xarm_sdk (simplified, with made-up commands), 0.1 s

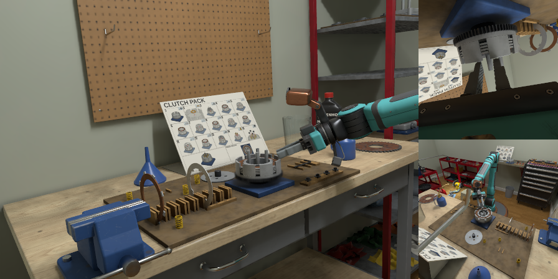R 630 159 112, 72 59 -37, -64 77 0, 20. Camera 3 968 361, 75 -64 -19, -66 -75 -8
arm.set_servo_cartesian([629.8, 159.2, 112.4, -179.5, 68.4, -139.9])
arm.set_gripper_position(154)

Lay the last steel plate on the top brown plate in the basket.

arm.set_servo_cartesian([622.2, 153.5, 118.0, -179.4, 68.4, -139.8])
arm.set_gripper_position(200)
